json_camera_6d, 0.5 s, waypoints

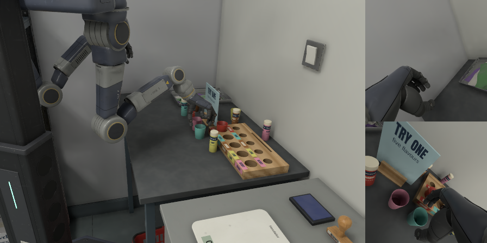R 72 4 1184, -1 92 39, 96 -10 25, 60, tips 15 9 124, 23 84 125, 6 84 126, -10 40 66, -21 39 60. L -258 -302 1380, 29 66 70, -21 75 -62, 28, tips 15 -25 125, 21 -68 126, 4 -68 125, -12 -69 121, -27 -71 109. Base. Camera 1451, 3 -90 -44
{"right": {"position": [0.072, 0.004, 1.184], "rotation": [-0.273, -0.378, 0.884, 0.962, -0.099, 0.255], "gripper": 0.060, "thumb": [0.015, 0.009, 0.124], "index": [0.023, 0.084, 0.125], "middle": [0.006, 0.084, 0.126], "ring": [-0.010, 0.040, 0.066], "little": [-0.021, 0.039, 0.060]}, "left": {"position": [-0.258, -0.302, 1.380], "rotation": [0.933, -0.029, -0.358, -0.215, 0.753, -0.622], "gripper": 0.028, "thumb": [0.015, -0.025, 0.125], "index": [0.021, -0.068, 0.126], "middle": [0.004, -0.068, 0.125], "ring": [-0.012, -0.069, 0.121], "little": [-0.027, -0.071, 0.109]}, "base": [0.000, 0.000, 0.000]}

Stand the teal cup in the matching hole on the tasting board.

{"right": {"position": [0.071, 0.023, 1.193], "rotation": [-0.276, -0.378, 0.884, 0.961, -0.098, 0.258], "gripper": 0.060, "thumb": [0.015, 0.009, 0.124], "index": [0.023, 0.084, 0.125], "middle": [0.006, 0.084, 0.126], "ring": [-0.010, 0.041, 0.065], "little": [-0.021, 0.039, 0.060]}, "left": {"position": [-0.258, -0.302, 1.380], "rotation": [0.933, -0.029, -0.358, -0.215, 0.753, -0.622], "gripper": 0.028, "thumb": [0.015, -0.025, 0.124], "index": [0.021, -0.069, 0.126], "middle": [0.004, -0.068, 0.125], "ring": [-0.012, -0.069, 0.121], "little": [-0.027, -0.071, 0.109]}, "base": [0.000, 0.000, 0.000]}
